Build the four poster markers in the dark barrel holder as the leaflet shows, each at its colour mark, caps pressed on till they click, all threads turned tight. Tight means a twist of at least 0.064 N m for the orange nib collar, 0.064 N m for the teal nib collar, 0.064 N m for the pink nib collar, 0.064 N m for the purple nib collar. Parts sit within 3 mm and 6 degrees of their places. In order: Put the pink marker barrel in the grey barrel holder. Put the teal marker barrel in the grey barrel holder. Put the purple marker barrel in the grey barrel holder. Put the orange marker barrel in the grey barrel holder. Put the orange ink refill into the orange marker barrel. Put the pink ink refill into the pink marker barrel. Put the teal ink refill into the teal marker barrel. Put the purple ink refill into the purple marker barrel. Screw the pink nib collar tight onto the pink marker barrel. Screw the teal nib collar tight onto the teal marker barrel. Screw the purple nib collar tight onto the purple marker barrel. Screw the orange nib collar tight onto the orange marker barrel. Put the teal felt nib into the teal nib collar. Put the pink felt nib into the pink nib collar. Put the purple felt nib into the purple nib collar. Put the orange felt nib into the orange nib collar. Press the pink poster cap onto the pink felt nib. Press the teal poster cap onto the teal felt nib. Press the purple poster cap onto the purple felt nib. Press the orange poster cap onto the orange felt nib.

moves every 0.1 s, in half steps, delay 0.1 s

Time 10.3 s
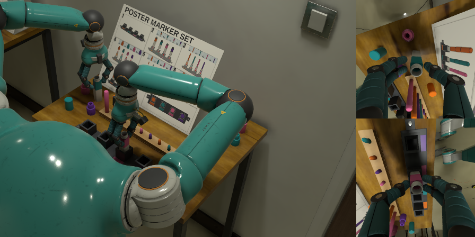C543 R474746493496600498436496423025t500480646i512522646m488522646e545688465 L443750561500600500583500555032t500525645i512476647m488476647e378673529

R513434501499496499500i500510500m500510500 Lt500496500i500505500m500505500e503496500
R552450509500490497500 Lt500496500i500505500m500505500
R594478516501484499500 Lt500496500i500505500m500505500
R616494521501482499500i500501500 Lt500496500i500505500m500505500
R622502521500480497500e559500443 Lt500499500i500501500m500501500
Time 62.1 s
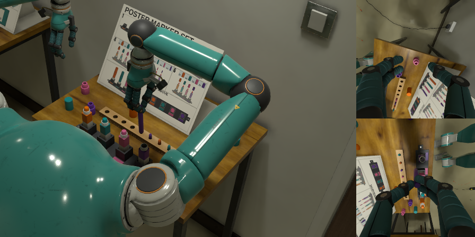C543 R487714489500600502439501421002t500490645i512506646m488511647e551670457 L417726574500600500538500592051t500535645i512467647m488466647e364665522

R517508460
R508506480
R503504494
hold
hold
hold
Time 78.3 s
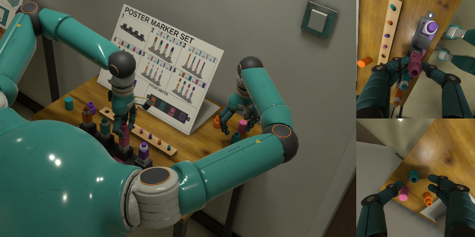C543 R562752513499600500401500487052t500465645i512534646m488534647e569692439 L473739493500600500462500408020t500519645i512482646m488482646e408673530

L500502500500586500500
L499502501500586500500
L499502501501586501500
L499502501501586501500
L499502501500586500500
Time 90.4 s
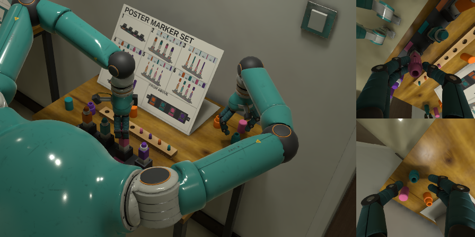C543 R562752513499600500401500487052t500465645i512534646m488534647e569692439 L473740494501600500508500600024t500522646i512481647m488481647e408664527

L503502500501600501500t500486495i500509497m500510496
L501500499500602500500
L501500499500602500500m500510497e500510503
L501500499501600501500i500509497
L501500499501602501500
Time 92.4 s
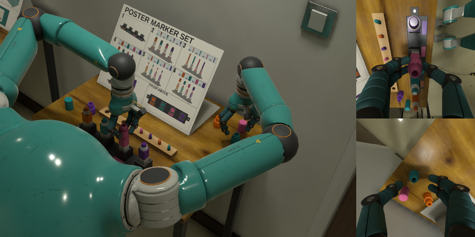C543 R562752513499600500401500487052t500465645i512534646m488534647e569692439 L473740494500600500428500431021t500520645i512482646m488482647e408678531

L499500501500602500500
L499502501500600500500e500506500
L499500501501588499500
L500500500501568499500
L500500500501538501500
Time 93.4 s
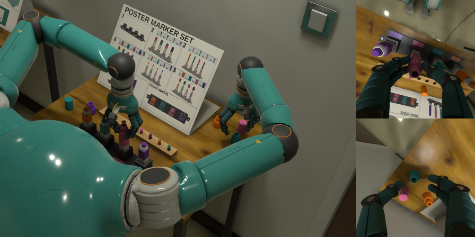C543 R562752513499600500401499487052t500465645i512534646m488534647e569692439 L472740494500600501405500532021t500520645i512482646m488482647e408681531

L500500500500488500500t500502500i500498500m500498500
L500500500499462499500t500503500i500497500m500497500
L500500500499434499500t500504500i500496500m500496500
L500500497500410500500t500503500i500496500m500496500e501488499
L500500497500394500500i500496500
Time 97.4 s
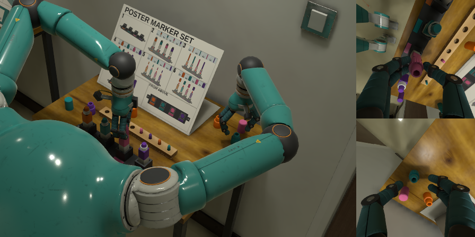C543 R562752513499600500401499487052t500465645i512534646m488534647e569692439 L473740494500600500532500595023t500522646i512482647m488482647e408665528

L501500499501604501500i500508497
L501500499500606500500t500487496i500509497m500511497
L500500500500606500500m500511497e499514504
L501500499501606499500
L501500499501604499500m500511496
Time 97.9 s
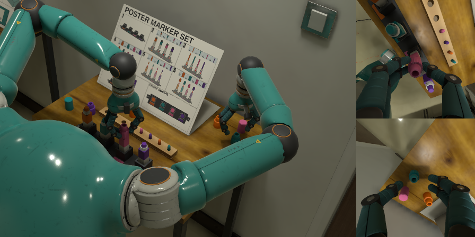C543 R562752513500600500401500487052t500465645i512534646m488534647e569692439 L473740494500600500597500524021t500520645i512482646m488483647e408669529

L501500499501604501500e500506503
L501500499501606501500
L500500497501604501500
L499500499500604500500
L499500499500606500500e497510503
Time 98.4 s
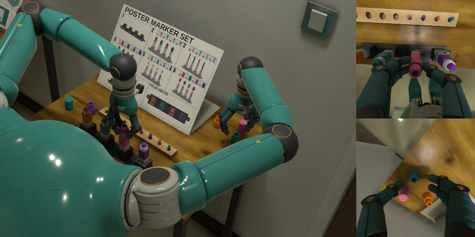C543 R562752513499600500401499487052t500465645i512534646m488534647e569692439 L473741494500600500573500431021t500520645i512482646m488483647e409672530

L499500499501602501500
L499500499501582501500
L500500500500560500500
L500500500500552500500t500490497i500508498m500509497
L500500500500552500500t500492497i500506498m500508497e499502501
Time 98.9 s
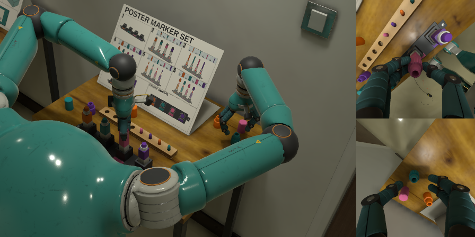C543 R562752513499600500401500487052t500465645i512534646m488534647e569692439 L473741493500600500503500400021t500520645i512482646m488483647e409676530

L499500499500552500500
L499500499500550500500t500491497i500507498
L499500499500550500500t500490496i500509497m500509497
L500500500500500500500t500488496i500510497m500510497
hold
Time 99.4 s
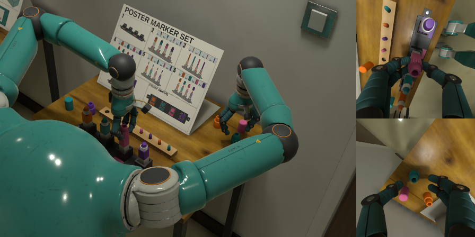C543 R562752513499600500401499487052t500465645i512534646m488534647e569692439 L473741493500600500461500408021t500520645i512482647m488482647e408677531

Lm500511496
hold
hold
R500504500i500499500m500499500 Lt500489496i500508497m500510496
R504520501t500504500i500495500m500495500 Lt500495499i500504499m500505499
R507538504 L500498500t500501500i500499500m500499500
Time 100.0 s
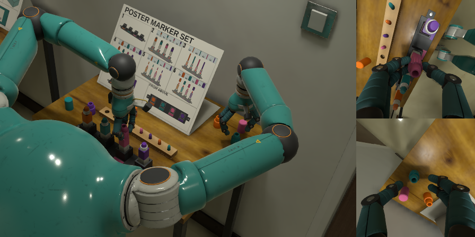C543 R562753513499600500401500487051t500465645i512533646m488534647e569692439 L473741493500600500470500405021t500520645i512482647m488483647e408677531

R507546504t500504500i500495500m500495500 Lt500502500i500498500m500498500
R503544503t500504500i500495500m500495500 L500496500t500502500i500497500m500497500
R500534500t500504500i500495500m500495500 L500480500t500503500i500496500m500496500
R500520500t500504500i500495500m500495500 L500462500500498500500t500508500i500491500m500490500
Rt500504500i500495500m500495500 L497448503500488500500t500512500i500487500m500487500
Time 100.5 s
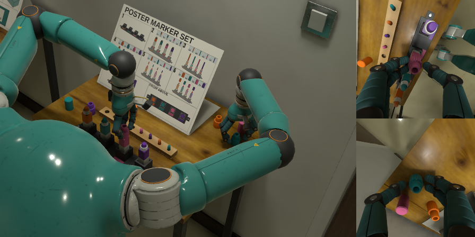C543 R563763514499600500401499487037t500472645i512526646m488526647e568697440 L473737493500600500470500405029t500524646i512478647m488478647e408676530

R500502500t500504500i500495500m500495500 L492440509500474500500t500509500e486460492
Rt500504500i500495500m500495500 L476454527500450500500e462468496
Rt500504500i500495500m500495500 L460474547500426500500e436478499
Rt500504500i500495500m500495500 L448488561500416500500e425490499
Rt500504500i500495500m500495500 L446492564500414500500e419492497
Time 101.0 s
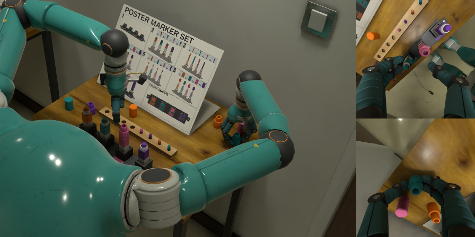C543 R563764514500600500401500487025t500477645i512519647m488519647e568698440 L466726501500600500515500401051t500534646i512466647m488466647e399668529

Rt500501500i500499500m500498500 L446496564499412501500e424492492
Rt500506498i500496498m500495498 L447496566500410500500e426494490
Rt500511496i500492497m500492497 L448498561500410500500e433498488
Rt500513495i500491496m500491496 L453498557500412500500e443498486
Rt500513496i500491497m500490497 L457498553500412500500e452498486
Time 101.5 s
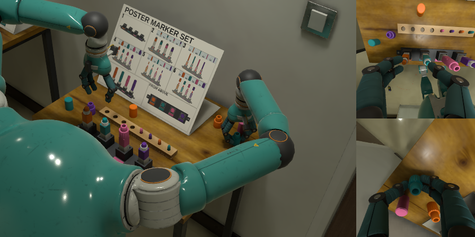C543 R563764514500600500401500487022t500479645i512517646m488517647e568698440 L451725519500600500585500447051t500534646i512466647m488466647e379667527

L462498547500416500500e459500488
Ri500491497 L464498543500416500500e467498488
Rm500490496 L467498540500414500500e472500489
L471496536500414500500e477496489
L472500534500414500500e479498490
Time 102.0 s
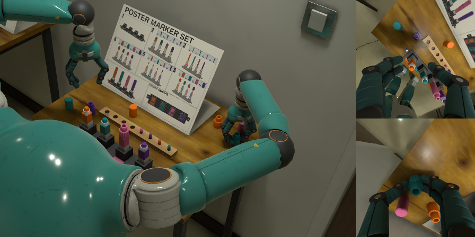C543 R563764514500600500401500487021t500479645i512517646m488517647e568698440 L441724531500600500596500527051t500534646i512466647m488466647e367666524

L475498531500412500500e483498492
L474500533500412500500e483498492
L469504537500420500500e482498490
L465508541500434500500e479504490
L464508540500462500500
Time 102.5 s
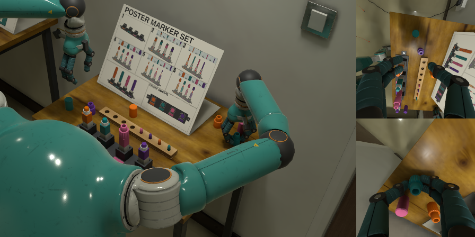C543 R563764514500600500401500487021t500479645i512517646m488517646e568698440 L433725541500600500548500588051t500534646i512466647m488466647e362666521

L468510536
L482506521501498501500
hold
hold
hold
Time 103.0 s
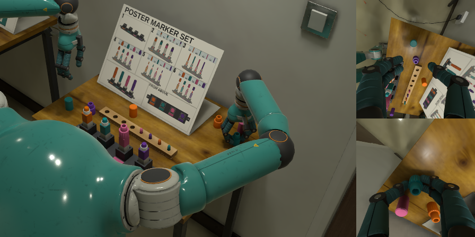C543 R563764514500600500401500487021t500479645i512517646m488517646e568698440 L427726547500600500538500592051t500534646i512466647m488466647e358667519

R490478499499488499500
R472456497499474499500 L500500500
R436450496501458499500
R405454494501446499500e494474509
R394460491500444500500e489476517
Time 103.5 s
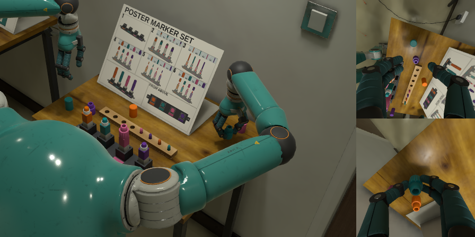C543 R553755513500600501407501463021t500479645i512517646m488517646e568694440 L428726547499600500538500592051t500534646i512466647m488466647e358667520

R391464491499446501500e485482521
R388466491499446501500
R383462491500442500500
R383462491500440500500
R381462490499436501500
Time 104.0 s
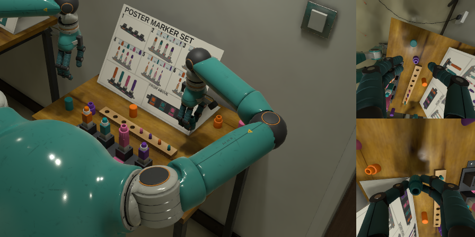C543 R522745511500600501440501420021t500479645i512517646m488517646e563689448 L427726547499600500538500592051t500534646i512466647m488466647e359667520

R383464491500434503500e452480549
R385464491501430501500
R387464490500426500500
R388466491499422501500
R394474488499418501500
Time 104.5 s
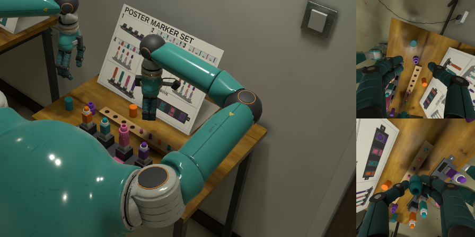C543 R489735509499600500504500400021t500479645i512517646m488517646e549685461 L427726547499600500538500592051t500534646i512466647m488466647e359667520

R399480488499420501500
R404492487499434501500e437494533
R414506485500454503500e442500528
R433514488501474501500e451506522
R453514491e463502515
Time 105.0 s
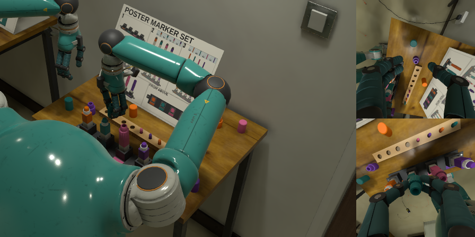C543 R463732505498600499560500420021t500479645i512517646m488517646e531683472 L427726547499600500538500592051t500534646i512466647m488466647e358667520

R476508496e482502507
R493502499
hold
hold
hold
R501502504
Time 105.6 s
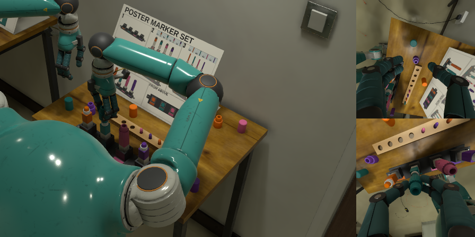C543 R458734505498600499561500421021t500479645i512517646m488517646e526684474 L428726547500600500538500592051t500534646i512466647m488466647e358667520

R503504508499500501500
R503506506
R501508501
R500512500
R500512500
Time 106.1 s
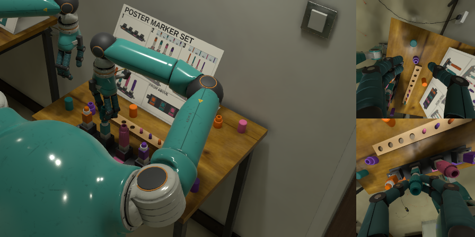C543 R459735506497600498561500421021t500479645i512517646m488517646e526685474 L427726547500600500538500592051t500534646i512466647m488466647e358667520

R500512500
R500510500
R500510500
R500510500
R500508500
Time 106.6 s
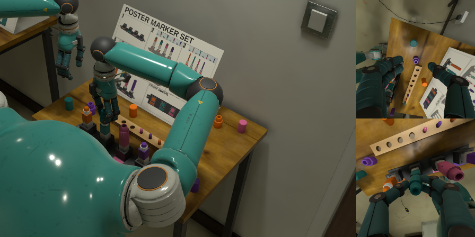C543 R459738506497600498561500421021t500479645i512517646m488517646e526687474 L427726547500600500538500592051t500534646i512466647m488466647e358667520

R500500500t500513495m500491497
hold
hold
hold
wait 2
R500500500500504500500
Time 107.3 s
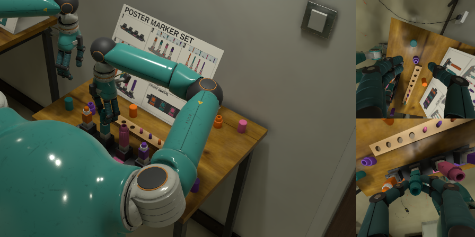C543 R459738506497600498561500421021t500479645i512517646m488517646e526687474 L427726547500600500538500592051t500534646i512466647m488466647e358667520

R500500500499516499500
R500502500499534499500
R500502500500554500500
R500504500499570499500
R500504500497582500500
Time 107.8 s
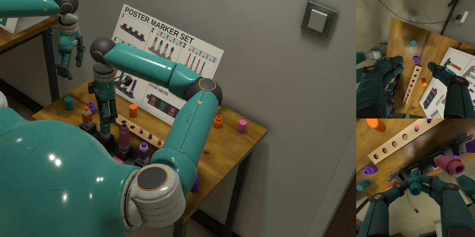C543 R459739506498600498539499408021t500479645i512517646m488517646e526687474 L427726547500600500538500592051t500534646i512466647m488466647e358667520

R500504500497586500500
R500502500499586499500
R500502500499586499500
R500504500497586500500
R501502501497586500500
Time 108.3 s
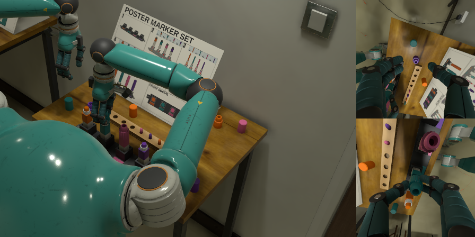C543 R459739506498600499461498408021t500479645i512517646m488517646e526687474 L427726547500600500538500592051t500534646i512466647m488466647e358667520

R501502501497586500500
R500502500499588499500
R500502500497588497500
R500502500496586499500
R500502500497586500500
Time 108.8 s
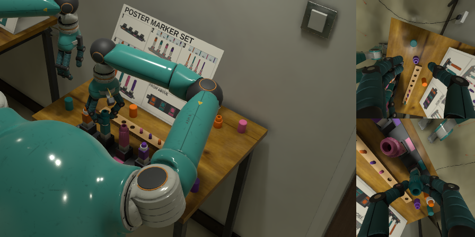C543 R459739506498600498406497467021t500480645i512517646m488517646e526687474 L427726547500600500538500592051t500534646i512466647m488466647e358667520

R501502499499586499500
R501502499499588499500
R500502500497588500500
R500502500497586500500
R501502501499586499500
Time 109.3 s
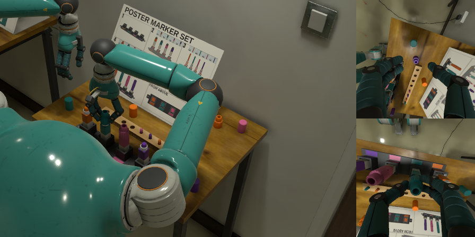C543 R459739505498600498412499548021t500480645i512517646m488517646e527688474 L427726547500600500538500592051t500534646i512466647m488466647e358667520

R500502500499586499500
R500502500497588500500
R500502500497588500500
R500502500499586499500
R500502500499586499500
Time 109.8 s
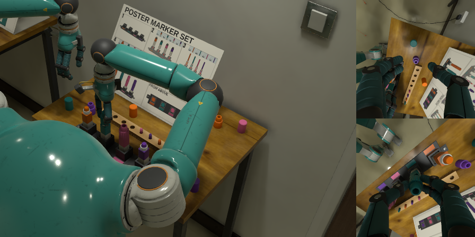C543 R459739505497600498476501597021t500480645i512517646m488517646e527688474 L427726547500600500538500592051t500534646i512466647m488466647e358667520

R500502500497586500500
R500502500497586500500
R500502500497588500500
R500502500499586499500
R500502500497586497500
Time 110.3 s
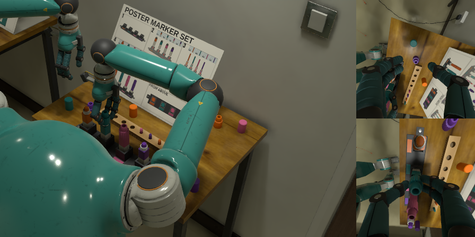C543 R459739505497600498556503583021t500479645i512517646m488517646e527688474 L427726547500600500538500592051t500534646i512466647m488466647e358667520

R500502500496586499500
R500502500497586500500
R500502500499584499500
R500502500499576499500
R499500501500560500500
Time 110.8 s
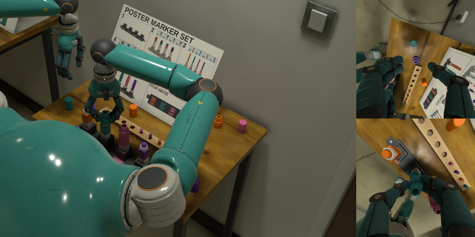C543 R459739505498600498599503516021t500479645i512517646m488517646e526687474 L427726547500600500538500592051t500534646i512466647m488466647e358667520

R499500501500532500500
R500500500499510501500
hold
R500502500500500500500
Rt500508497i500494498m500494498
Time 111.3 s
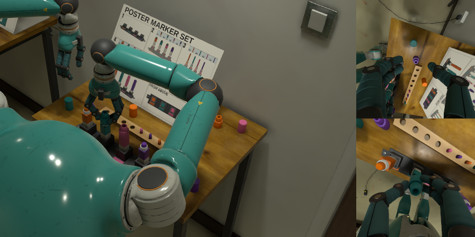C543 R459739505497600498599502488021t500479645i512517646m488517646e527688474 L427726547500600500538500592051t500534646i512466647m488466647e358667520

R500500500500498500500t500502500i500499500m500499500
R500500500500496500500t500499500i500501500m500501500
R500502500500494500500t500498500i500502500m500502500
R500502500500482500500t500497500i500504500m500503500
R500500500501456501500t500497500i500504500m500504500
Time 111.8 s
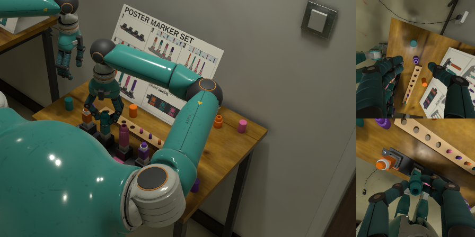C543 R459739505498600498600502490024t500477645i512518646m488518646e526687474 L427726547500600500538500592051t500534646i512466647m488466647e358667520

R500500500501430501500
R500500500501408501500t500499500i500504500m500504500e500498500
R500500500504396501500
R500500500504394501500
R501500499501392501500
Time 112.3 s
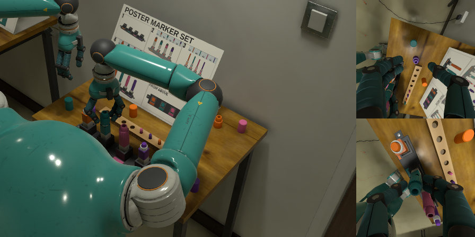C543 R459739506498600498582503557032t500474645i512524646m488524647e526688474 L427726547500600500538500592051t500534646i512466647m488466647e358668520

R500500500501392501500m500501500
R500500500504392501500t500499500e500500500
R500500500504392501500
R501500501501392501500
R501500501501392501500
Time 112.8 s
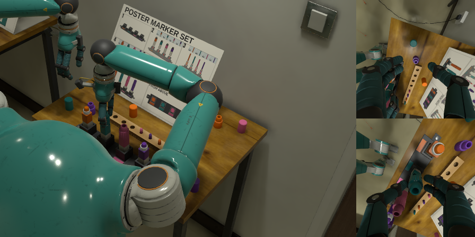C543 R459739505497600499493501600034t500474645i512525646m488525647e527689474 L427726547500600500538500592051t500534646i512466647m488466647e358667519

R501500501504394501500
R500500500504392501500e500498500
R500500500503392500500
R500500500503390500500
R500502500501392501500
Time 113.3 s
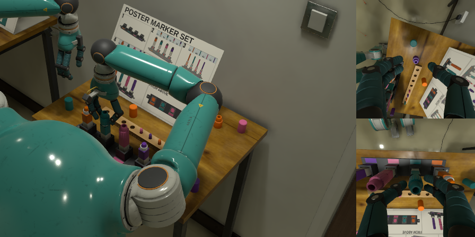C543 R459739506498600499411498545034t500474645i512525646m488525647e526690474 L427726547500600500538500592051t500534646i512466647m488466647e358667520

R500500500501392501500
R499500501503392500500e500496500
R499500501504392501500
R500498500503392503500
R500500500501392501500
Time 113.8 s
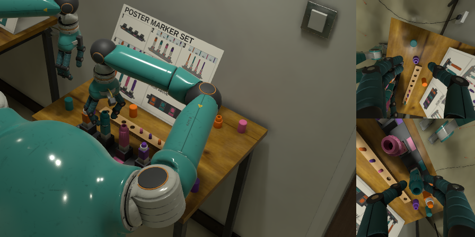C543 R459740506497600498416497446034t500474645i512525646m488525647e526691474 L427726547499600500538500592051t500534646i512466647m488466647e358668520

R500500500503394500500
R500500500504392501500e500496500
R499500499504396501500
R500500500501414501500
R500500500500438500500
